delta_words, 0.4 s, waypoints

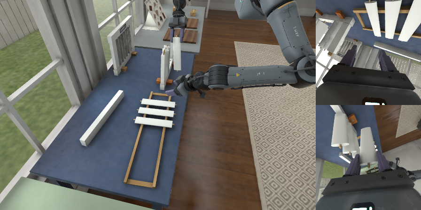R 110 465 1047, -6 85 -52, 91 -16 -37, 47. L 75 572 733, -52 62 58, -56 26 -79, 65. Base. Camera 767, 0 68 73, 100 0 0

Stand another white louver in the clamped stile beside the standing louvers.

R right 6 down 25 away 40 tipaway 11 cw 12 tipleft 2 close 10 L left 13 down 43 near 43 tipnear 11 ccw 11 tipright 7 B500500500
